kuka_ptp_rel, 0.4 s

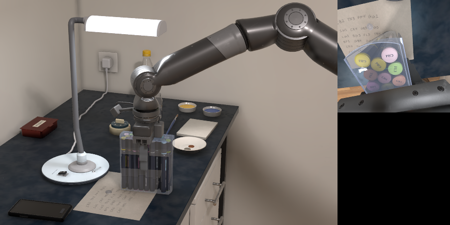R joints 62 59 44 70 -41 67 -158, 602 -455 81, 0 1 -100, -63 -78 0, 49. Camera 1180 729 710, -45 -82 -35, -88 47 1

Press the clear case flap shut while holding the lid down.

PTP_REL {A1 -0.02, A2 -0.06, A3 0.02, A4 -0.02, A5 0.02, A6 0.07, A7 0.00}
GRIP(59.5)
